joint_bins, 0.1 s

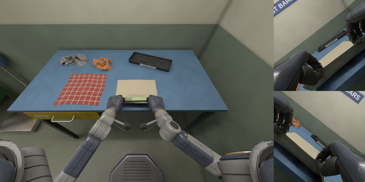R joints -89 -31 43 120 -37 -47 63, 440 -75 918, 54 13 -83, 82 16 55, 0, tips 16 47 121, 21 58 125, 5 55 123, -12 53 122, -28 55 109. L joints -49 -22 21 121 -23 -35 34, 440 88 919, 53 -14 -84, -82 17 -55, 0, tips 15 -45 122, 21 -56 126, 4 -54 124, -13 -50 121, -28 -52 110. Torso joints 610. Base. Head 0 52. Camera 107 0 1464, 61 0 -79, 0 -100 0

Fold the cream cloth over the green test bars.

124 134 140 129 147 123 110 0 128 128 128 128 128 128 128 128 128 128 128 128 128 128 128 124 135 136 129 141 118 116 0 128 128 128 128 128 128 128 128 128 128 128 128 128 128 128 128 128 128 128 128 128
